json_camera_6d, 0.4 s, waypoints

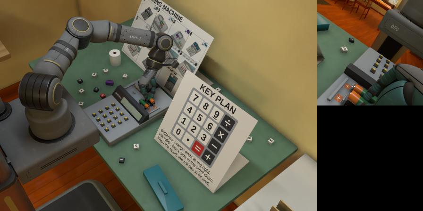R -34 -35 1405, 15 80 59, -80 44 -41, 1, tips 14 30 104, 13 50 105, 6 37 54. Base. Camera 1101, 1 -66 -75
{"arm": {"position": [-0.034, -0.035, 1.405], "rotation": [0.583, 0.410, -0.701, -0.799, 0.444, -0.405], "gripper": 0.001, "thumb": [0.014, 0.030, 0.104], "index": [0.013, 0.050, 0.105], "middle": [0.006, 0.037, 0.054]}, "base": [0.000, 0.000, 0.000]}

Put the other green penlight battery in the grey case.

{"arm": {"position": [-0.035, -0.028, 1.412], "rotation": [0.590, 0.405, -0.698, -0.794, 0.447, -0.412], "gripper": 0.000, "thumb": [0.015, 0.036, 0.102], "index": [0.013, 0.045, 0.104], "middle": [0.006, 0.038, 0.054]}, "base": [-0.001, 0.000, 0.000]}
